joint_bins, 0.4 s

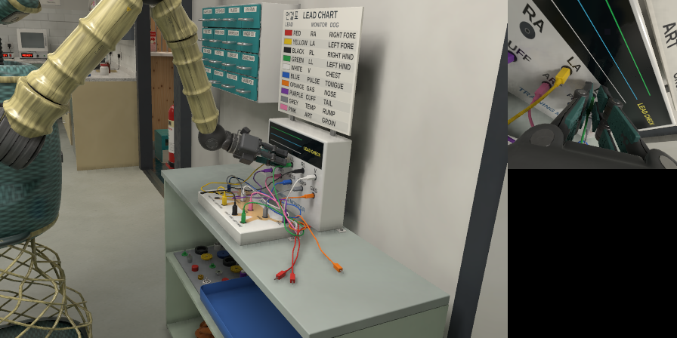R joints 144 11 5 123 -158 -55 -60, 818 -301 941, 91 -29 -31, -4 -79 62, 11. Torso joints 496. Base. Camera 56 -1498 1328, 47 84 -29, 88 -47 4

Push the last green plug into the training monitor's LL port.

127 128 128 125 129 130 127 0 128 128 128 128
